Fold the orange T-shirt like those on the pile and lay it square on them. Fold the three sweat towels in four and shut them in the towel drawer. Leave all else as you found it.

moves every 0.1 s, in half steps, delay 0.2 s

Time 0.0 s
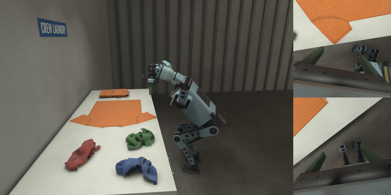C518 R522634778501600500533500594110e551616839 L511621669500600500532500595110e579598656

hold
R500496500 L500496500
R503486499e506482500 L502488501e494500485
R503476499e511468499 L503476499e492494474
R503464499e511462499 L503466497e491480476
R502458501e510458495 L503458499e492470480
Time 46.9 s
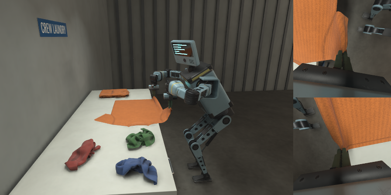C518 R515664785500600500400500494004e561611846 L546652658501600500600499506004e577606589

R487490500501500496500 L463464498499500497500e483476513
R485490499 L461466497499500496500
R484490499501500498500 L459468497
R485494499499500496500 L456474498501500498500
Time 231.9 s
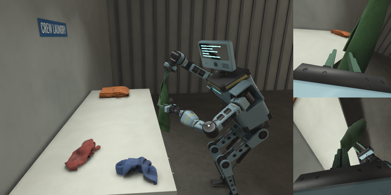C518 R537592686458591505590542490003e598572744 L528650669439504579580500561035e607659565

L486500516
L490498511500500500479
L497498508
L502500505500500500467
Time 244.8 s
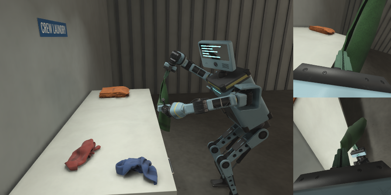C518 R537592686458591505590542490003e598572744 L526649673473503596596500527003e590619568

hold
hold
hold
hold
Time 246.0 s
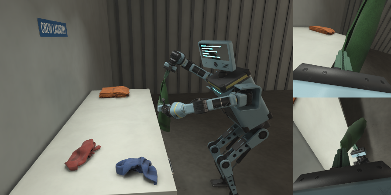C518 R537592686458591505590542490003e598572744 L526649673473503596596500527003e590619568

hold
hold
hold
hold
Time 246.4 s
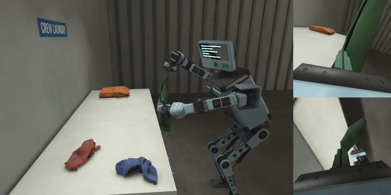C518 R537592686458591505590542490003e598572744 L526649673473503596596500527003e590619568

hold
hold
hold
hold
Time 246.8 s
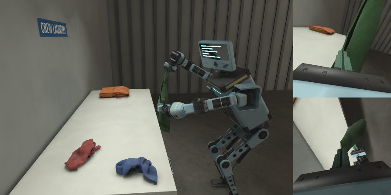C518 R537592686458591505590542490003e598572744 L526649673473503596596500527003e590619568

hold
hold
hold
hold
hold
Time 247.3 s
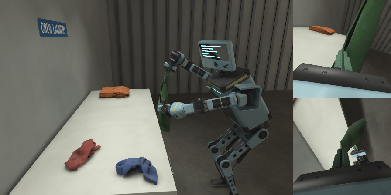C518 R537592686458591505590542490003e598572744 L526649673473503596596500527003e590619568

hold
hold
hold
hold
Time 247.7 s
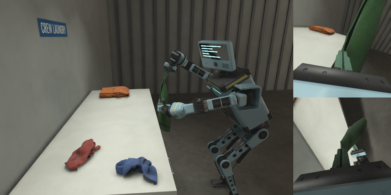C518 R537592686458591505590542490003e598572744 L526649673473503596596500527003e590619568

hold
hold
hold
hold
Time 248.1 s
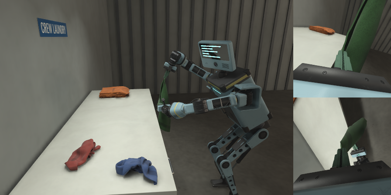C518 R537592686458591505590542490003e598572744 L526649673473503596596500527003e590619568

hold
hold
hold
hold
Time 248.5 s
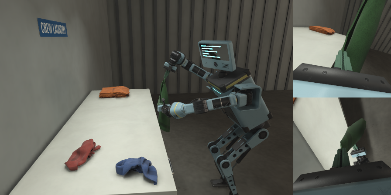C518 R537592686458591505590542490003e598572744 L526649673473503596596500527003e590619568

hold
hold
hold
R502500501503494499500 L501498496498500499500
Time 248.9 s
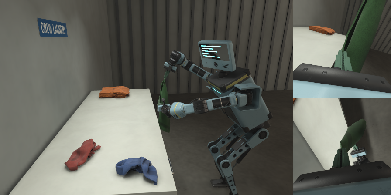C518 R537592686458591505590542490003e598572744 L526649673473503596596500527003e590619568

R501502503504486499500 L503498492496502499500
R501502504508478501500 L504496489494502498500
R498504506511474499500 L505494487494502498500
R499504504511472499500 L505494487494502500500
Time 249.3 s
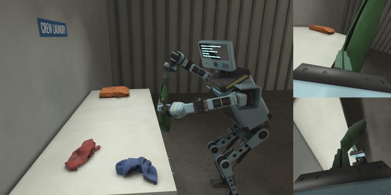C518 R538593687458591504591542498003e598572745 L526649672474505596596500526003e590617567

R501506504511472499500 L505494487492502499500
R500506506513470500500 L505494487492504497500
R500504506513470500500e505500510 L505490487492504497500
R500504506511472499500 L505492487492502497500
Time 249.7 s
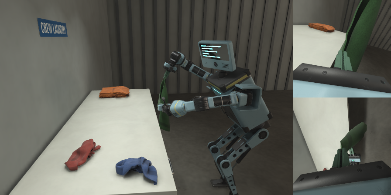C518 R537594688457590503589541521003e598574747 L527647669475511596597500525003e590611565

R500504506511472499500 L505492485494502498500
R500506506513470500500 L505492487494502500500
R500506506513470500500 L505492487492502499500
R499504508511470499500 L505490487492504497500
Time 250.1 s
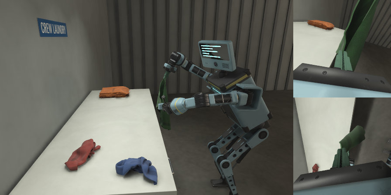C518 R537595689457590501581538544003e598575749 L528646666477516596597500523003e591606563

R499504508511470499500 L506490487494504498500
R499506508511472499500 L506490489494502498500
R500506506513472500500 L504490489492502497500
R500504506513470500500e506500508 L504488489492502499500
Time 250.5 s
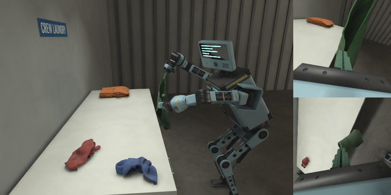C518 R537596691458591499569533564003e599576751 L529644663479521596598500521003e592600562

R499504508510470501500 L506488489494502500500
R499504508508472501500 L506488487492502497500
R500506506506470502500 L506488487492504497500
R500506506504468501500 L506488489492504499500
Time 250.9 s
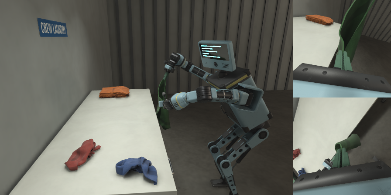C518 R537597693457590497553528581003e600577754 L530641660480526594598500521003e593593562

R499506508504470501500 L504488489492502499500
R499506508504470501500 L506486489492502499500
R499506508503470503500 L506486487490502499500
R499506508503470503500 L506484487491502497500
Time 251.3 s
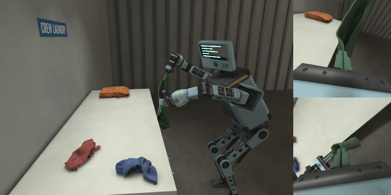C518 R537599694458590490532525591003e601581757 L531638658482532593598500519003e594587562

R499506508506468502500e507508515 L506484489492502497500e510478497
R499506510506468502500e508506513 L506484489492502499500e508482494
R499506510504470501500 L505484487492502499500e510478497
R499506508504470501500 L506484489492504499500e510476501
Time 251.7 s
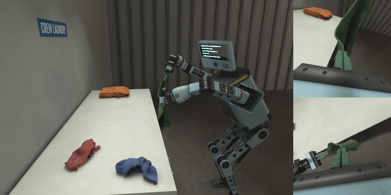C518 R537600696460590483509522597003e602583761 L533635655484538591598500517003e596581561

R499506510503470503500 L506482489492504499500e510476501
R499506510504470501500 L506482489492502497500e508480501
R501506509504468501500 L506482489492502497500e510478501
R499506508506468502500 L505484491490502499500e509478503
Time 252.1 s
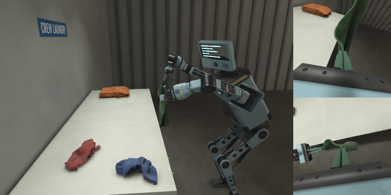C518 R536602698463590476485520597003e603586763 L534631653486544589599500515003e599576561

R499506508504470501500 L505482491490502499500e509480503
R499506508504470501500 L505482491492502499500e509480503
R501506509503470503500 L505484491492502499500e509480505
R499502508502470505500 L504482493492502497500e507484504
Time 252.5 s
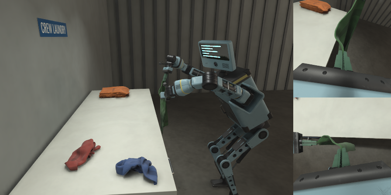C518 R536603700469590471463517591003e603588764 L535627651488550586599500514003e601571562

R499504508501470504500 L504484493492502497500e507486504
R500504506501470504500 L504484493492504499500e509484505
R500504506501470504500 L504484493490504499500e509484505
R500504506500468506500 L504484493490502499500e509484505
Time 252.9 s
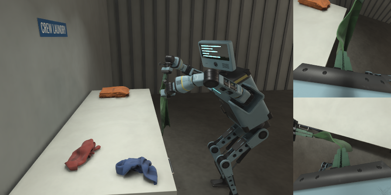C518 R536604702474590465442514580003e603590765 L536623649489555583599500513003e603568563

R498504506500468506500 L504482493492502499500e509484503
R500504506499470504500 L504482493492502499500e508488503
R501502504499470504500 L504482495492502499500e507488504
R500504506500470506500 L504484495492502499500e506488506
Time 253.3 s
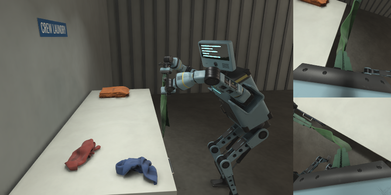C518 R536605703479589459424511564003e603592765 L537620647491561579599500511003e604564564

R498504506500470506500 L504484493490502499500e506488506
R498504506499470504500 L504484493490502499500e506490506
R500504506499468504500 L504482495492502499500e506490506
R500504506500468506500 L504482495492504499500e504492506
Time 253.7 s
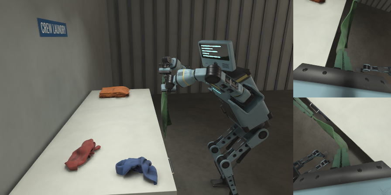C518 R536606705486588454411508544003e602594765 L538616646493567574600500510003e606562565

R500502506500470506500 L504482495492504499500e504492506
R500504506500470506500 L504482495492502499500e504492506
R498504506501470504500 L504484495490502499500e506492506
R500502506501470504500 L504482495490502499500e504492508
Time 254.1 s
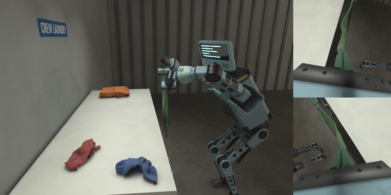C518 R536606706493587451402505522003e600595763 L539612645494571570600500508003e607560566

R501502504498470506500 L503482497492502499500e504494506
R499502504499476504500 L503486497494502500500e501498503
R499502504501484503500 L501492498e500502500
L501496498498500499500e498502499
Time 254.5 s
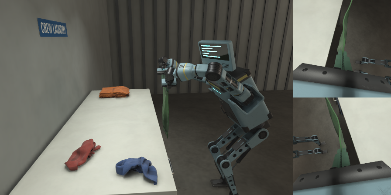C518 R536607707501586450400501499003e598595760 L540608644496576565600500507003e607559568

R500500500500498500500
hold
hold
hold
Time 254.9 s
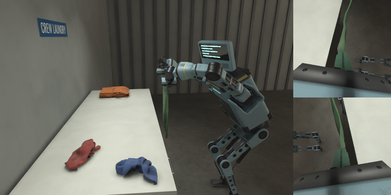C518 R536607707503587450400500494003e598595760 L540607644496577564600500507003e607559568

hold
hold
hold
hold
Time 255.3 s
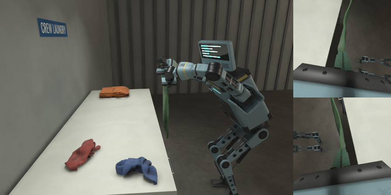C518 R536607707503587450400500494003e598595760 L540607644496577564600500507003e607559568

hold
hold
hold
hold
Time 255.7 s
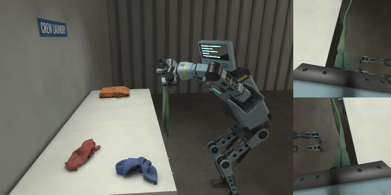C518 R536607707503587450400500494003e598595760 L540607644496577564600500507003e607559568

hold
hold
R497514501 L496514499e492512493
R493530502 L492530499e486526487
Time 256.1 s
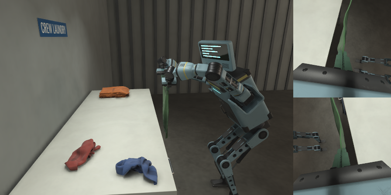C518 R536607707503587450400500494003e598595760 L540607644496577564600500507003e607559568

R487546502 L488544498e476540483
R482554502 L484554497e472548482
R478556501 L479556495e472554484
R477556500 L476556496e472556488
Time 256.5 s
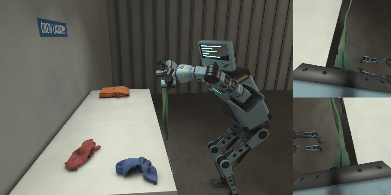C518 R534615708503587450400500494003e598599761 L538615643496577564600500506003e603567564

R474556502 L476556496e473550499
R472554501 L474552495
R470552500 L472552497
R468550502 L468550495
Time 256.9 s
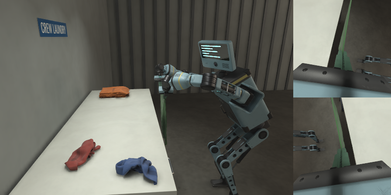C518 R529627708503587450400500494003e596604759 L533627642496577564600500506003e597578564

R464550500 L465550497
R460546499 L461548495
R458544498 L460544495
R458542498 L459540497
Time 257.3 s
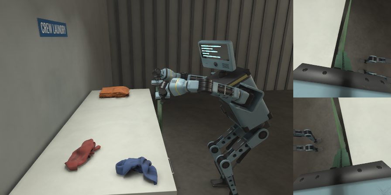C518 R521638708504586450400500494003e591608752 L525639642496577564600500506003e593587568

R466532499 L467532497
R477520500 L478522497
R489510502 L488510498
R497502501
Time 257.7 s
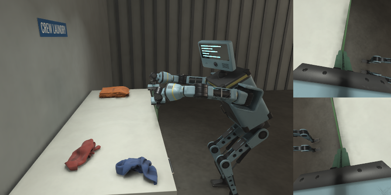C518 R513647707504586450400501494003e587610743 L517647641496577564600500506003e589596575

hold
hold
hold
B501500500
